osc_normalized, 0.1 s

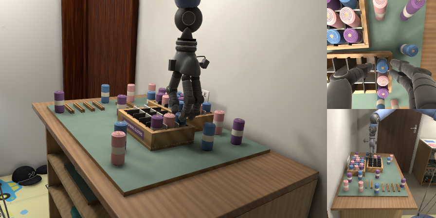R 767 -177 108, 1 -2 -100, 20 -98 2, 44, tips 0 -34 177, 15 33 178, -15 32 178. Base. Camera 479 -918 339, 29 92 -28, 96 -28 8

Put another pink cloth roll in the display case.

[0.075, 0.022, 0.071, 0.001, 0.000, -0.152, 0.41, 0.000, 0.000, 0.000, 0.000, 0.000, 0.000, 0.000, 0.000, 0.000, 0.000, 0.000, 0.000]
